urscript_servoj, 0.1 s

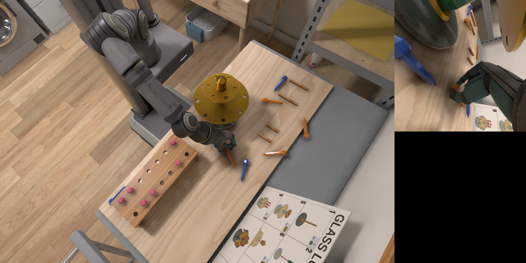R joints 51 46 38 92 26 28 -121, 581 -112 28, 38 -19 -91, 46 89 1, 9, tips 12 24 105, 12 55 105, 6 36 62. Torso joints 524. Base. Camera 707 -325 804, -30 24 -92, 76 64 -8
servoj([0.8941, 0.8109, 0.6567, 1.6057, 0.4483, 0.4827, -2.1041])
rq_move(227)
set_thumb([0.012, 0.024, 0.105])
set_index([0.012, 0.055, 0.105])
set_middle([0.006, 0.036, 0.062])
set_torso([0.524])
set_base([0.000, 0.000, 0.0000])

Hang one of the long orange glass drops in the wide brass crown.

servoj([0.8939, 0.8118, 0.6563, 1.6054, 0.4479, 0.4822, -2.1038])
rq_move(255)
set_thumb([0.013, 0.031, 0.103])
set_index([0.014, 0.048, 0.103])
set_middle([0.006, 0.036, 0.060])
